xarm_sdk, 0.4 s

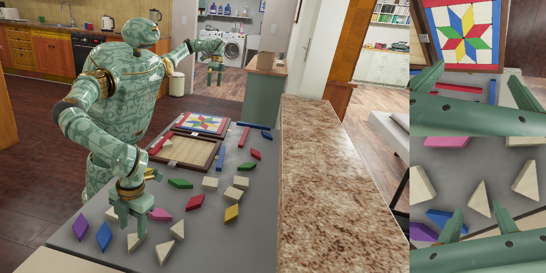R 597 -571 52, 0 0 -100, 100 -5 0, 51. L 403 371 227, 6 -18 -98, 7 98 -18, 110. Base. Camera 962 -982 592, -36 83 -43, 90 43 8
right.set_servo_cartesian([597.3, -571.3, 51.6, -179.8, 0.0, 87.3])
right.set_gripper_position(396)
left.set_servo_cartesian([403.0, 371.0, 227.4, -169.8, 4.1, 176.4])
left.set_gripper_position(850)
base.move(0.0, 0.0, 0.0)

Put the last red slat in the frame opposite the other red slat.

right.set_servo_cartesian([597.7, -571.1, 51.0, -179.8, 0.0, 87.3])
left.set_servo_cartesian([443.1, 372.0, 178.0, -160.8, 10.5, 164.6])
base.move(0.1, 0.1, 0.0)
